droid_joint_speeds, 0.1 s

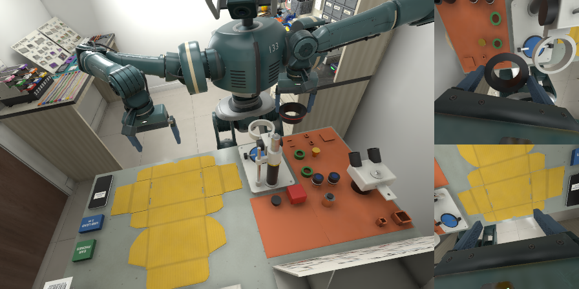R joints 1 109 15 123 -65 92 -144, 320 -358 246, 0 0 -100, 0 -100 0, 110. L joints 124 35 -97 138 -63 79 79, 248 95 212, 2 0 -100, -35 -94 -1, 91. Torso joints 403. Base. Camera 775 -187 667, -69 0 -73, 15 98 -14

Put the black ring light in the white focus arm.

[0.00, 0.01, 0.01, -0.01, 0.02, 0.01, -0.01, 0.00, 0.02, -0.84, 0.09, -0.64, 0.10, -0.11, -0.15, 0.27, -0.006, 0.000, 0.000, 0.00]
